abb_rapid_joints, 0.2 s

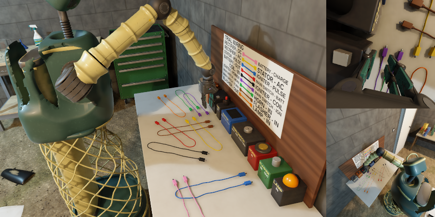R joints 125 -18 12 91 1 -32 106, 762 46 65, 0 0 -100, -100 -8 0, 32. Torso joints 702. Base. Camera 356 -1246 850, 8 86 -51, 99 -14 -9
MoveAbsJ [125.0,-17.8,11.6,90.8,0.7,-32.2,106.2], vmax, fine, tool0;
g_MoveTo 32.3;
Set_torso [701.8];
Set_base [0.0,0.0,0.0];

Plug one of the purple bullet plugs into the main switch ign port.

MoveAbsJ [123.6,-16.8,12.5,89.6,-2.2,-32.2,107.9], vmax, fine, tool0;
g_MoveTo 34.0;
Set_base [0.1,0.0,0.0];
